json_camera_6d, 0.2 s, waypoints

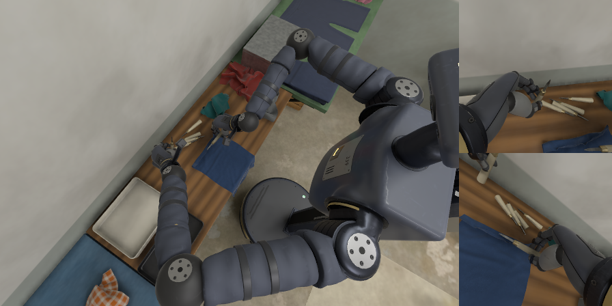R -42 -83 913, -9 39 92, -79 -58 18, 10, tips 15 36 123, 24 61 125, 6 61 125, -10 42 56, -22 42 51. L -230 -16 817, 16 -19 97, 93 37 -8, 8, tips 15 -37 123, 24 -60 125, 6 -60 124, -10 -42 56, -22 -42 51. Base. Camera 876, 7 -38 -92
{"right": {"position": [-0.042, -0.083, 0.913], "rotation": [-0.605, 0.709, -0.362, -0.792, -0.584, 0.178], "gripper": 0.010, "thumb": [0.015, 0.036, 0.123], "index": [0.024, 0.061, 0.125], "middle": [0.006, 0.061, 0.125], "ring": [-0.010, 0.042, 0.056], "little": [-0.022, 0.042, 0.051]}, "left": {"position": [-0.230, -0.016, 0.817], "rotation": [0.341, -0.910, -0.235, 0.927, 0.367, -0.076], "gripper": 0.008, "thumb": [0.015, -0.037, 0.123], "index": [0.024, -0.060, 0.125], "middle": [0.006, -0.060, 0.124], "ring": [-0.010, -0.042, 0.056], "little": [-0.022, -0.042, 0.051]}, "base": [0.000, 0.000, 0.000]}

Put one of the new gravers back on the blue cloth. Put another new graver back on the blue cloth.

{"right": {"position": [-0.024, -0.060, 0.916], "rotation": [-0.571, 0.741, -0.352, -0.818, -0.551, 0.168], "gripper": 0.000, "thumb": [0.016, 0.042, 0.121], "index": [0.023, 0.058, 0.124], "middle": [0.006, 0.058, 0.123], "ring": [-0.011, 0.042, 0.056], "little": [-0.021, 0.041, 0.051]}, "left": {"position": [-0.226, 0.001, 0.807], "rotation": [0.384, -0.911, -0.153, 0.911, 0.401, -0.100], "gripper": 0.000, "thumb": [0.015, -0.043, 0.121], "index": [0.023, -0.055, 0.123], "middle": [0.006, -0.057, 0.123], "ring": [-0.010, -0.042, 0.057], "little": [-0.021, -0.041, 0.051]}, "base": [0.000, 0.000, 0.000]}
